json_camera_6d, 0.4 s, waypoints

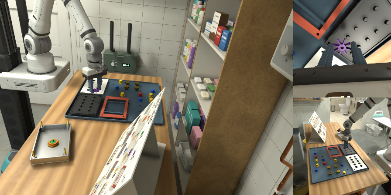R -259 -44 1084, -10 85 51, -69 31 -66, 37. Base. Camera 614, 10 -86 -50
{"arm": {"position": [-0.259, -0.044, 1.084], "rotation": [0.720, 0.413, -0.557, -0.687, 0.314, -0.655], "gripper": 0.037}, "base": [0.000, 0.000, 0.000]}

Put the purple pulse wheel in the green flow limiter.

{"arm": {"position": [-0.298, 0.018, 0.958], "rotation": [0.535, 0.474, -0.699, -0.839, 0.202, -0.505], "gripper": 0.034}, "base": [0.000, 0.000, 0.000]}
